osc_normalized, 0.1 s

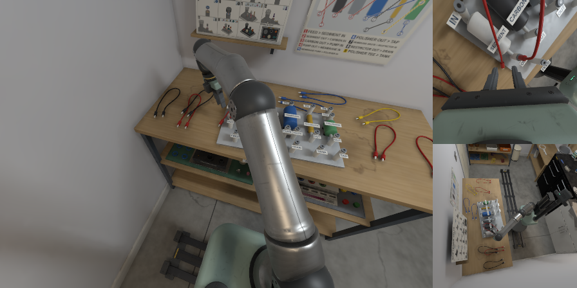R 573 343 923, -3 -32 -95, -66 -71 26, 30. Base. Camera 2 173 1422, 56 19 -80, 32 -95 0

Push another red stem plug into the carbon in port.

[-0.015, 0.023, -0.085, 0.014, 0.028, -0.049, 0.45, 0.000, 0.000, 0.000]
